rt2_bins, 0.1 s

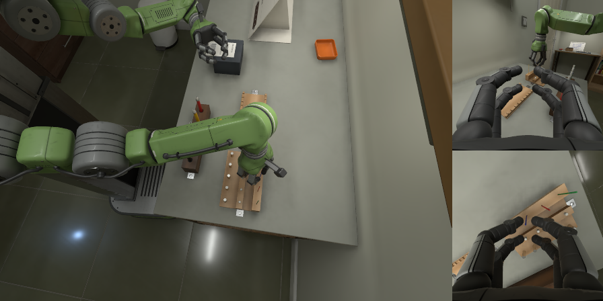R 611 -115 94, 10 -9 -99, -62 -79 1, 12, tips 19 -14 146, 18 14 146, -18 14 146, -18 -14 146. L 477 251 189, 50 -87 0, -87 -50 0, 18, tips 18 17 147, 18 -17 147, -18 -17 147, -18 17 146. Base. Camera 561 -295 716, -7 37 -93, 100 6 -5

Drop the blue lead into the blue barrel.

0 128 128 121 128 128 128 231 128 128 128 128 128 128 128 128 128 128 128 128 128 128 128 128 128 128 220 128 128 128 128 128 128 128 128 128 128 128 128 128 128 128
